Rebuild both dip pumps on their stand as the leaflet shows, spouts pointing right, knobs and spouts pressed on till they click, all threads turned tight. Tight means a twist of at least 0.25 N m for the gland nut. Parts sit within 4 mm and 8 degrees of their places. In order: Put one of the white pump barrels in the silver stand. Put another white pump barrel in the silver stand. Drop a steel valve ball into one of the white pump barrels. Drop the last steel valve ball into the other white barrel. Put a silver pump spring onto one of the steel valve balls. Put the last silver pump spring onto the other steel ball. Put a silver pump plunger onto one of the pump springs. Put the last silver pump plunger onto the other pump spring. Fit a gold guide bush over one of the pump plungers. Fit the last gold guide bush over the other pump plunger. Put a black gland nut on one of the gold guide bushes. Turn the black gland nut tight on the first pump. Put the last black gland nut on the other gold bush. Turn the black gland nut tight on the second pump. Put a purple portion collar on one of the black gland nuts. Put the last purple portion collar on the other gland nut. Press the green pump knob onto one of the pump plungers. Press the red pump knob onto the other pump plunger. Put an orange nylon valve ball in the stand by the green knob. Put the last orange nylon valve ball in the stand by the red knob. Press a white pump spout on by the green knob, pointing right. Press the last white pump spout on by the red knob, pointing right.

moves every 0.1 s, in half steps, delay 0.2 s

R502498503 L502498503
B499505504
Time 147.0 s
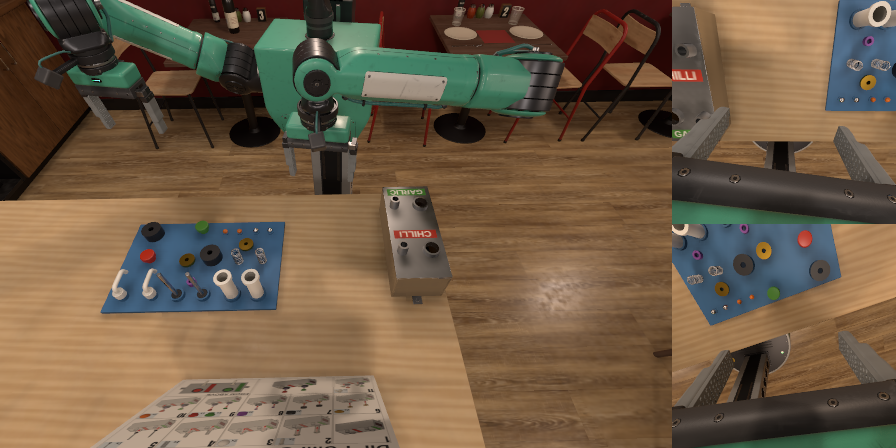C551 R392599396501600500401501516110e342560473 L491611373500600500401500515110e583570387

B498518514
B496534527
L518500498 B494545537
B493550541
B494546537
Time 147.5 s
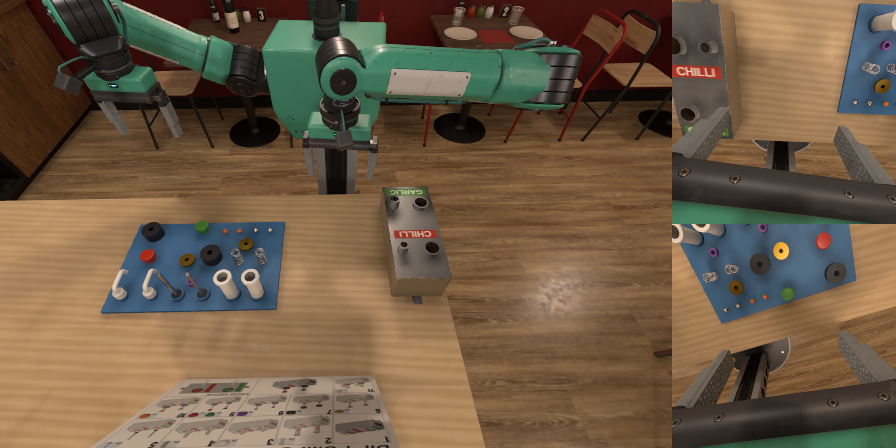C551 R411599389501600500400501509110e357559462 L511611373500600500400500509110e603570393

B496535528
B498517514
hold
L487498501
hold
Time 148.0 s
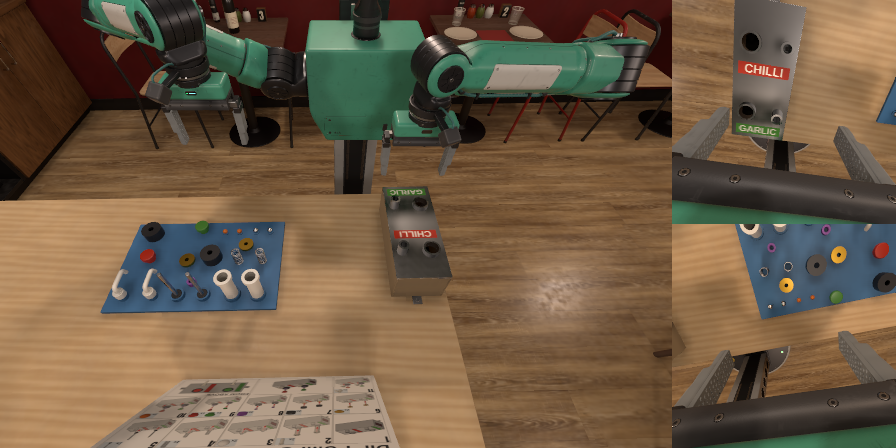C551 R436598383500600500400500501110e374560452 L537611375499600500400499501110e624570402

hold
hold
hold
hold
hold
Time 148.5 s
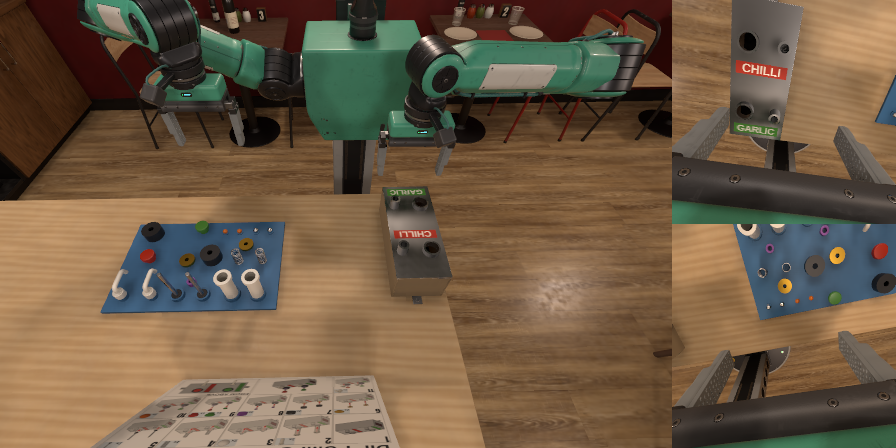C551 R436598383500600500400500501110e375560452 L537611375500600500400500500110e625570402

hold
hold
R507504489500502500460e504506481 L521498503
R512512471500506500460e508510464 L543498501
R520526450500512500460e519504451 L573500499
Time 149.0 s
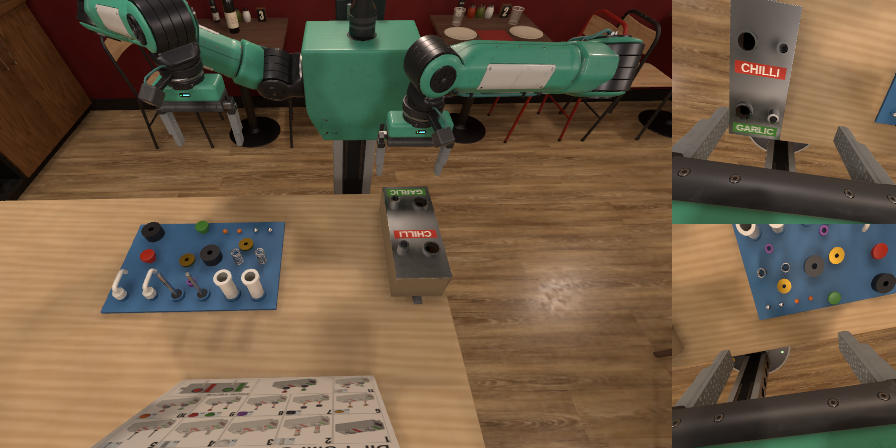C551 R435599382501600500400501502104e375560451 L537611375500600500400500501110e626570402

R525538435498518501475 L595500497
R527552426498520501500 L612498498
R526560425498520501500 L616498501e579528554
R524570426500522500500 L616498501e578528560
R522574430500522500500 L616498501e569530558
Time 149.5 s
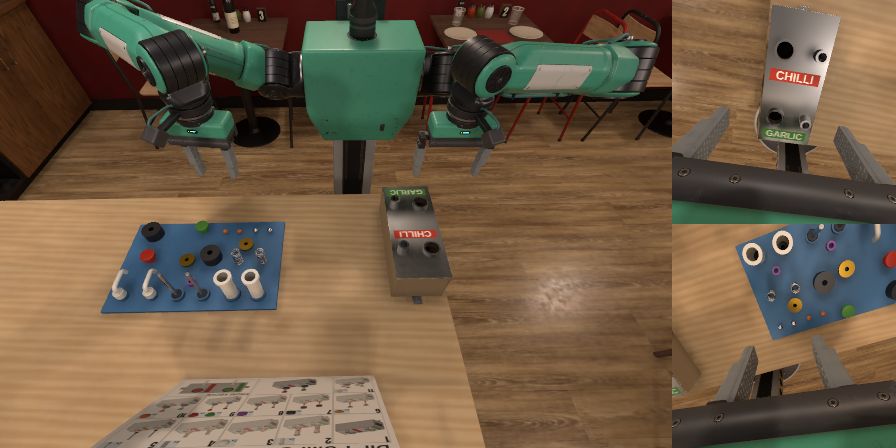C551 R440610365500600500401500517057e381561437 L561611374499600500400499501110e644576413

R521580435497522499500 L617498498e562532558
R519582441497520499500 L615498499e556530559
R516588447498520501500e524542440 L615498499
R515588453498522501500e519548443 L612498498
R512592462497522499500e518542453 L609498498
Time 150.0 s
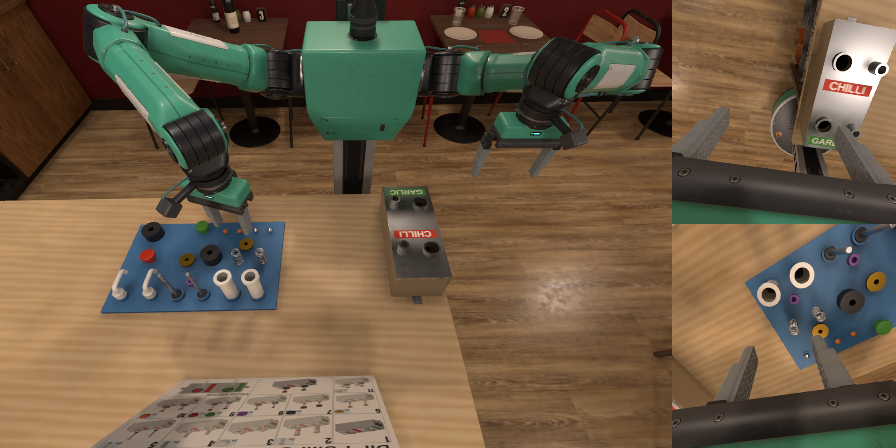C551 R446632348500600501406499535057e389566421 L592611373499600500400499501110e661584430

R506586472497518499500 L603498499
R503568486499514498500 L581498501
R501544494500510500500 L553498502
R497522499 L524496501
hold
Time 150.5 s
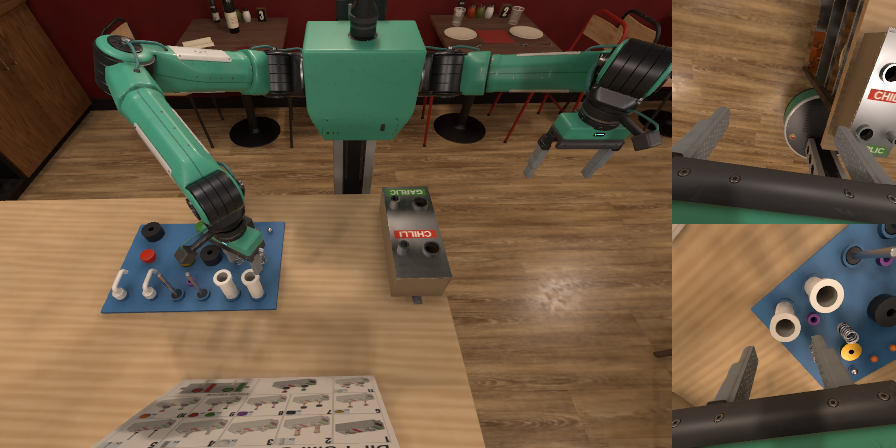C551 R448651342500600501413499549057e392574413 L616612372499600500400499501110e669591441

hold
R499496503
hold
hold
hold
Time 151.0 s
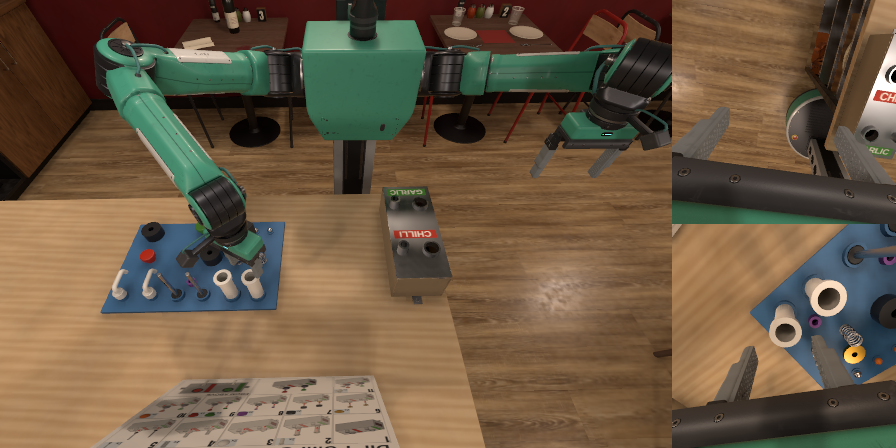C551 R448652342499600501413499549057e392575413 L617611372500600500400500501110e669591442

R499496506 L498496504
hold
hold
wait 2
R497520499499500498500
R494542499e495530489
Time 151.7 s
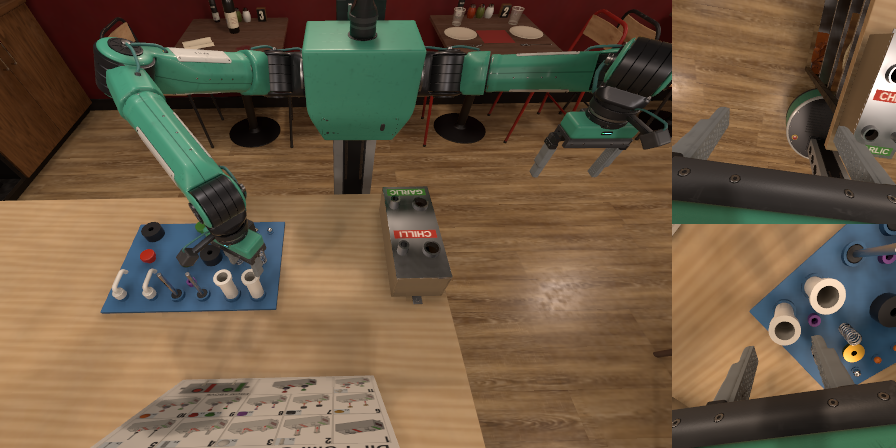C551 R448652342499600501413499549057e392574413 L616611373500600500400500501110e669591442

R493556500e492546486
R496552500e494540487
R498534501
R501514502
hold
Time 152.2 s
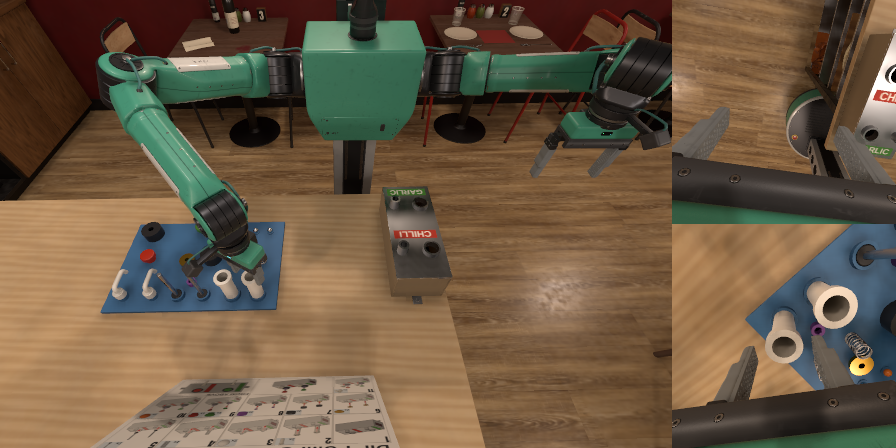C551 R447663341500600500413500549057e391582411 L616611372500600500400500501110e669591441

hold
R498498501497502499460
R498498501498502501460
R499498503500500500460
R499498503500500500490
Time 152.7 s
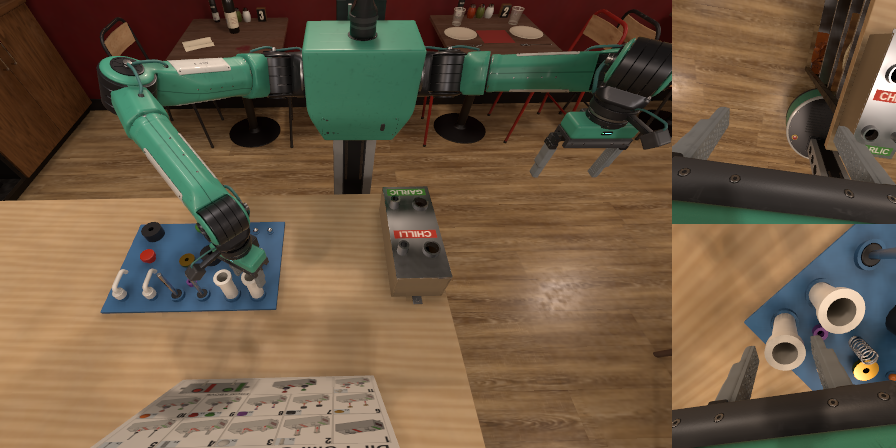C551 R447664341500600499413500550039e391582411 L616611372500600500400500501110e669591442

R498496501500500500490
R498482501500500500490
R502462503
R512440511
R526426519
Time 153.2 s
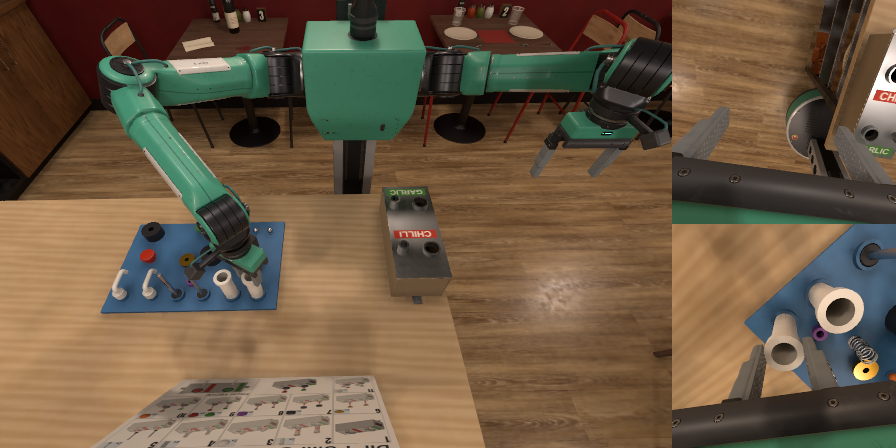C551 R447662341500600500413500550038e390581412 L616611372500600500400500501110e669591442

R552428531e521464499
R576442542e531462493
R589454548e538466486
R593460550e543464485
R593466550
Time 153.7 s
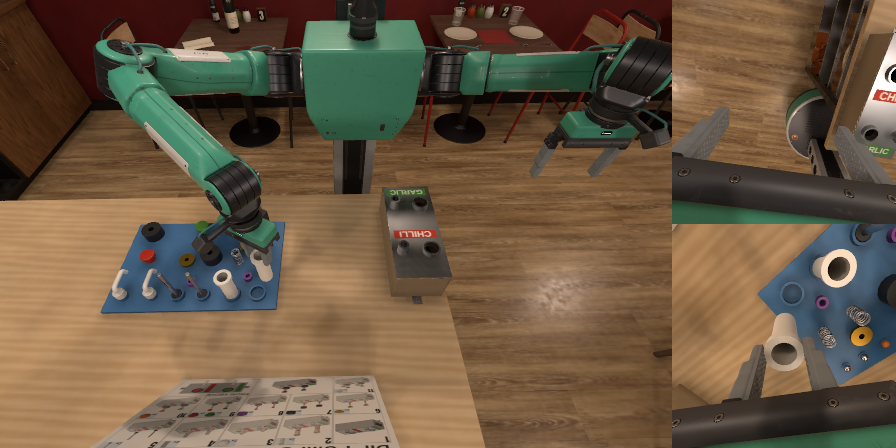C551 R460646348500600499413500550038e395572412 L616611373500600500400500501110e669591442

R594466552
R593468550
R593470550e559468482
R594472552e562468482
R595474554e567470482
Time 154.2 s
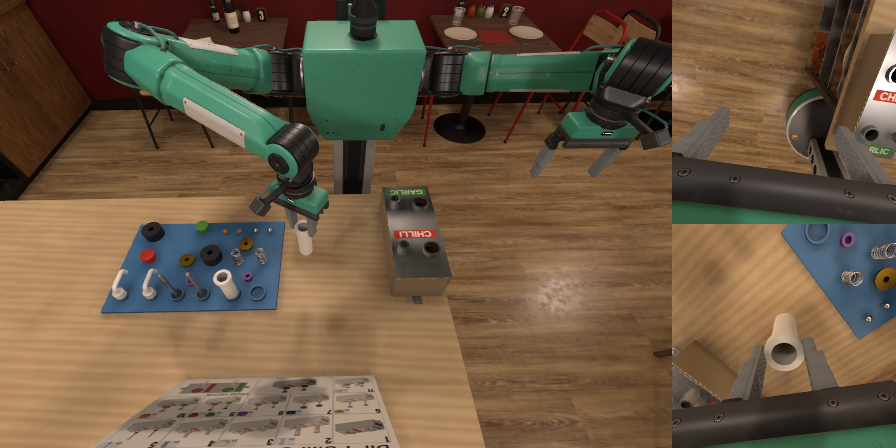C551 R484637360500600500413500550038e408563408 L616611372500600500400500501110e669591441

R594474552e569474483
R594476552e573474485
R594478552e577476487
R594478552e580478488
R594478552e582480491
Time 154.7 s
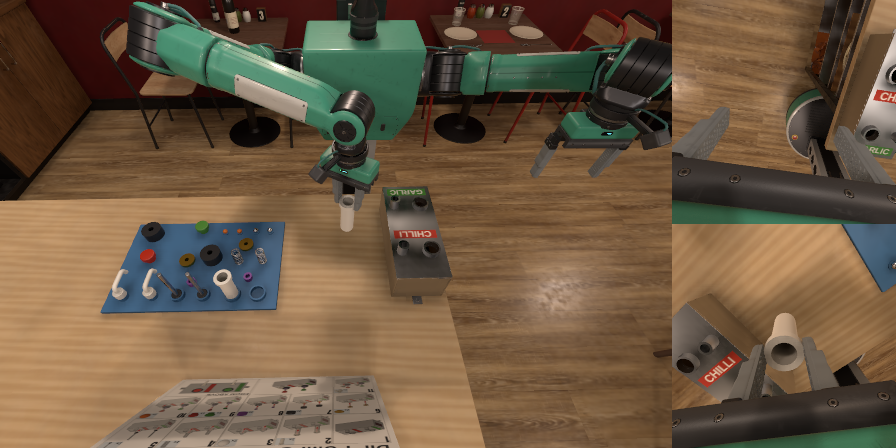C551 R510631373500600500413500550038e427555404 L617611372500600500400500501110e669591441

R594482552e586482494
R595486554e589486496
R594488552e589490499
R590490550e587494500
R581494546e581496501
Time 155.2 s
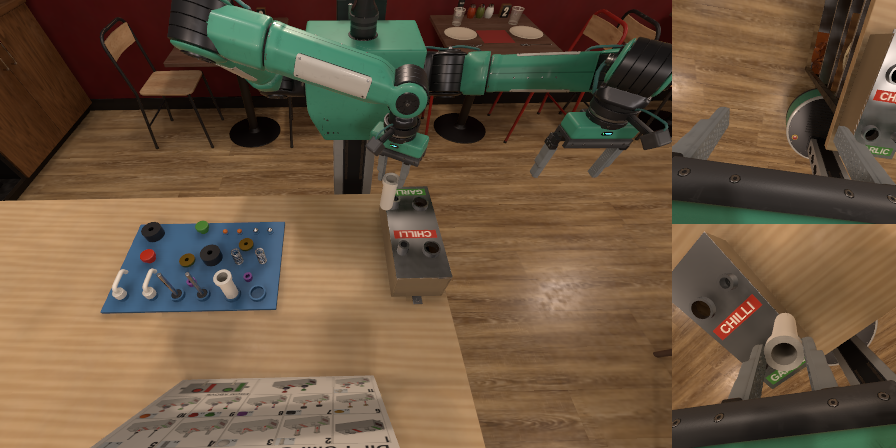C551 R535626386500600500413500550038e449550404 L617611373500600500400500501110e669591441

R567502539
R552508531
R534514521
R517514513
R506510506
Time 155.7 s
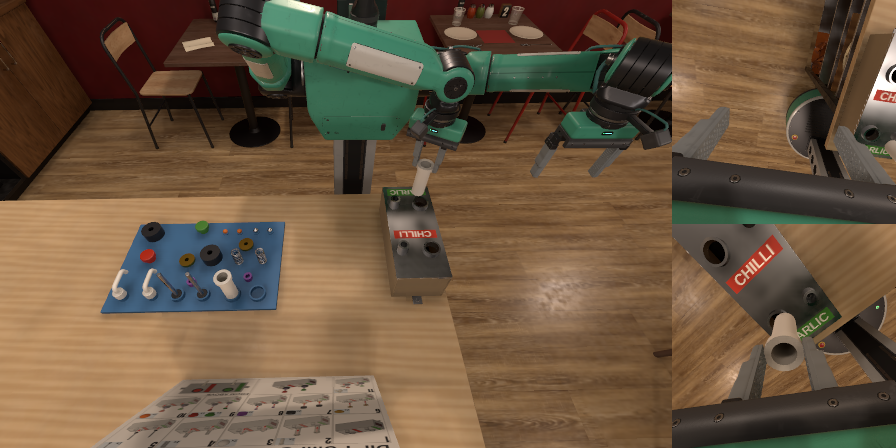C551 R554627396500600500413500550038e465550404 L617611373500600500400500501110e669591441

hold
hold
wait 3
R495498503
hold
R497498502
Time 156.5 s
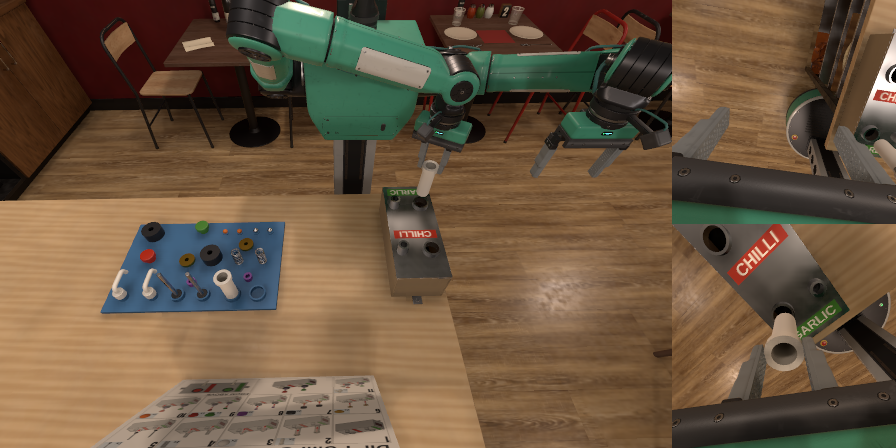C551 R556629396500600500413501550038e466550404 L617611372500600500400500501110e669591441

hold
hold
R500512500
R503526498
R503538498
R502542499
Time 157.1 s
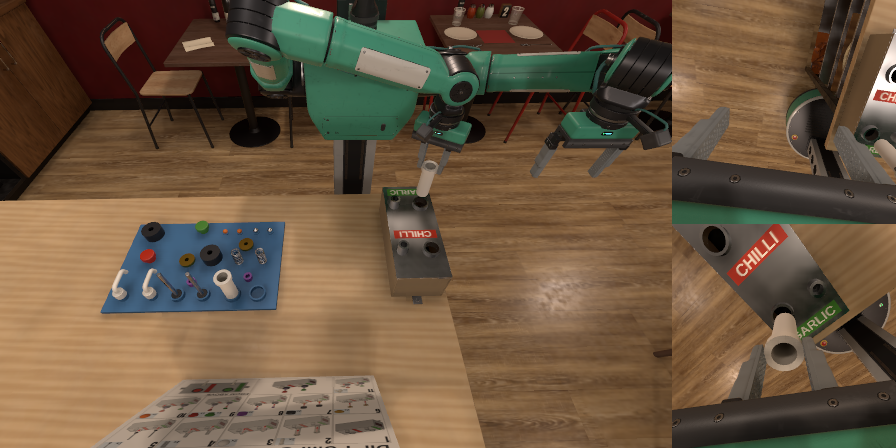C551 R556631396500600500413500550038e467551403 L617611373500600500400500501110e669591441

R498534501e513512494
R497522502
R499510503
hold
hold
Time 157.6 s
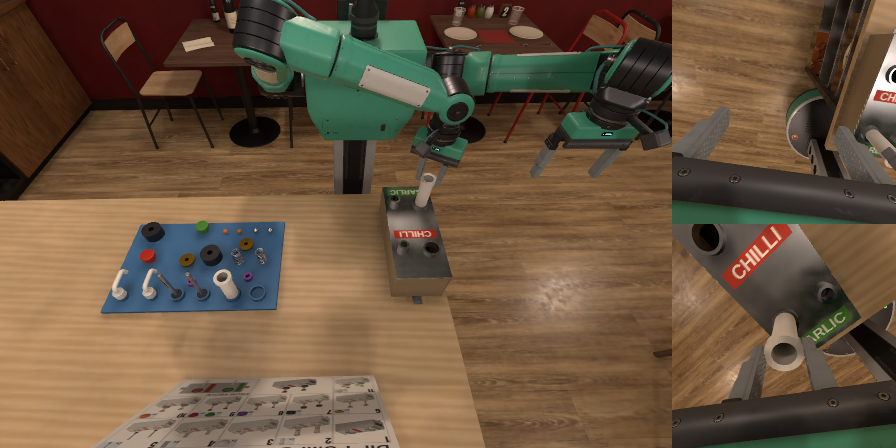C551 R557638396500600499413501550038e469554402 L617611373500600500400500501110e669591441

hold
R498500504
R499496506
R499500506
R499506506
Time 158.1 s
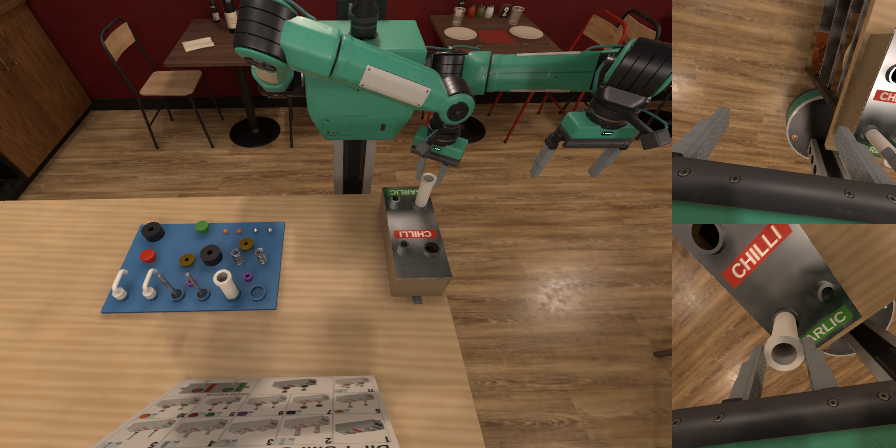C551 R557638396500600499413501550038e469554402 L617611372500600500400500501110e669591441

hold
hold
hold
R497516502
R497538502
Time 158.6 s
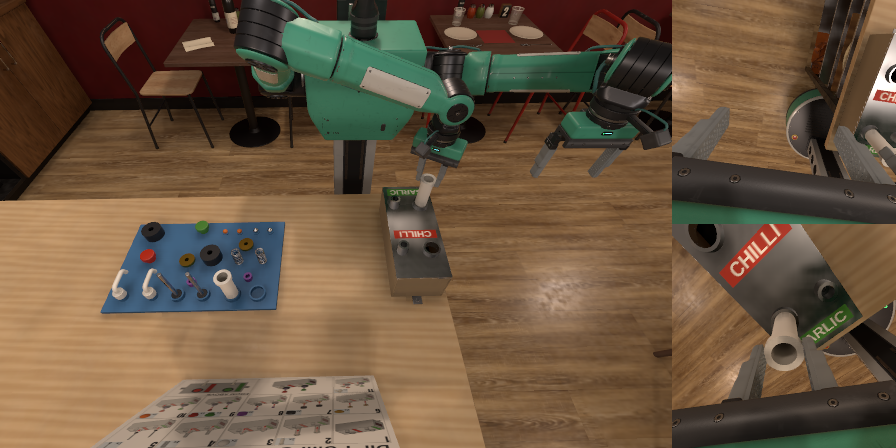C551 R557640396500600500413500550038e469554402 L617611372500600500400500501110e669591441

R497564499
R496586500
R497590502500500500490e525536484
R498552501500500500490
R498522504500500500490
